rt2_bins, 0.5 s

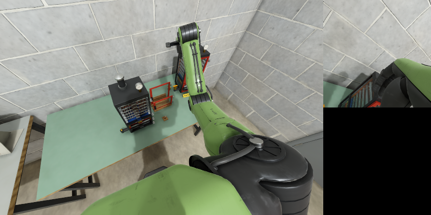R 668 -363 1243, 20 -22 -95, 91 -32 27, 29, tips 15 25 125, 24 69 125, 6 68 125, -10 40 66. Base. Head -22 55. Camera 120 -26 1587, 53 -21 -82, -37 -93 0

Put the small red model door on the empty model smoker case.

0 128 129 128 128 128 128 180 128 128 128 128 128 128 128 128 128 128 128 128 166 127 113 128 128
